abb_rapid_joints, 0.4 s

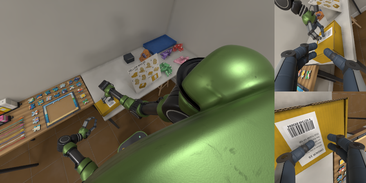R joints -16 21 68 -10 -93 -72, 576 -26 97, 2 50 -87, 3 87 50, 28, tips 0 -21 144, 12 24 147, -12 24 146. L joints 21 -8 92 46 -99 -59, 457 140 151, 53 -83 -19, -56 -17 -81, 14, tips 0 16 145, 12 -15 146, -12 -15 147. Torso joints 739. Base. Camera 85 -40 948, 41 -30 -86, -59 -80 0
T_ROB_R: MoveAbsJ [-16.4,21.4,68.2,-9.8,-92.8,-71.7], vmax, fine, tool0;
T_ROB_R: g_MoveTo 28.1;
T_ROB_R: Set_thumb [0.0,-21.3,144.1];
T_ROB_R: Set_index [11.5,24.0,146.7];
T_ROB_R: Set_middle [-11.5,23.8,146.3];
T_ROB_L: MoveAbsJ [21.3,-8.2,92.3,45.7,-99.1,-58.7], vmax, fine, tool0;
T_ROB_L: g_MoveTo 14.1;
T_ROB_L: Set_thumb [0.0,16.3,145.5];
T_ROB_L: Set_index [11.5,-14.8,146.3];
T_ROB_L: Set_middle [-11.5,-15.0,146.9];
Set_torso [739.0];
Set_base [0.0,0.0,0.0];

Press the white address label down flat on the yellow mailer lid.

T_ROB_R: MoveAbsJ [-15.8,27.2,61.4,-9.5,-91.7,-72.3], vmax, fine, tool0;
T_ROB_R: g_MoveTo 31.8;
T_ROB_R: Set_thumb [0.0,-25.3,146.1];
T_ROB_R: Set_index [11.5,24.1,146.7];
T_ROB_R: Set_middle [-11.5,23.9,146.3];
T_ROB_L: g_MoveTo 13.9;
T_ROB_L: Set_thumb [0.0,16.1,145.4];
T_ROB_L: Set_index [11.5,-14.2,146.2];
T_ROB_L: Set_middle [-11.5,-14.8,146.9];
Set_base [0.1,0.1,0.0];
